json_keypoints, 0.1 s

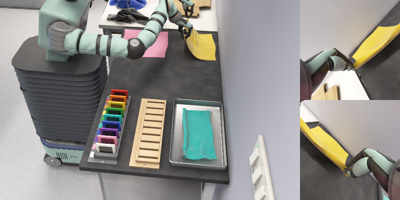R 633 31 114, 0 0 -100, 100 -2 0, 0, tips 13 32 103, 14 43 104, 6 38 52. L 640 239 116, 0 0 -100, -100 3 0, 0, tips 12 -40 105, 13 -52 105, 5 -39 53. Base. Camera 594 -1307 973, -7 71 -70, 100 10 0
{"right": {"points": [633.1, 30.6, 234.0, 623.3, 31.0, 114.0, 643.3, 30.6, 114.0], "thumb": [13.1, 31.5, 103.4], "index": [14.2, 43.4, 104.0], "middle": [5.8, 37.7, 52.5]}, "left": {"points": [640.5, 239.6, 235.8, 630.4, 239.8, 115.8, 650.4, 239.2, 115.8], "thumb": [12.4, -39.7, 104.6], "index": [13.0, -52.3, 104.9], "middle": [5.1, -38.6, 53.3]}, "base": [0.0, 0.0, 0.000]}

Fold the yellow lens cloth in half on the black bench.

{"right": {"points": [641.4, 29.4, 258.3, 631.8, 29.1, 138.2, 651.8, 28.7, 138.3], "thumb": [14.2, 38.2, 101.3], "index": [15.2, 37.6, 101.8], "middle": [5.8, 37.8, 52.4]}, "left": {"points": [648.1, 237.8, 260.0, 638.6, 238.0, 139.9, 658.6, 237.5, 140.0], "thumb": [13.6, -51.8, 100.7], "index": [14.0, -44.6, 102.5], "middle": [5.1, -38.4, 52.6]}}
